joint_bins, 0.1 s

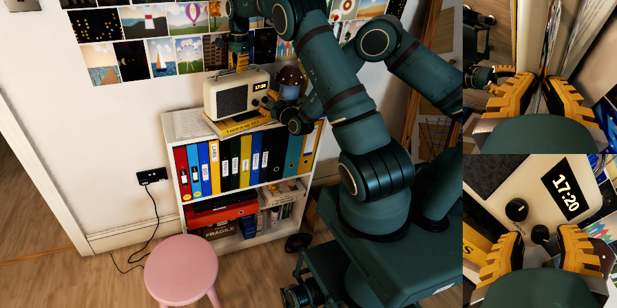R joints -46 70 -15 104 -152 73 108, 619 157 960, 98 20 0, 10 -46 88, 47. L joints -6 42 -15 62 -11 76 100, 663 264 1091, 0 0 -100, 98 20 0, 9. Torso joints 96. Camera -241 579 1459, 74 -24 -63, -31 -95 0

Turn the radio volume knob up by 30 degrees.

123 129 124 130 131 127 118 133 128 128 128 128 128 128 128 10 128
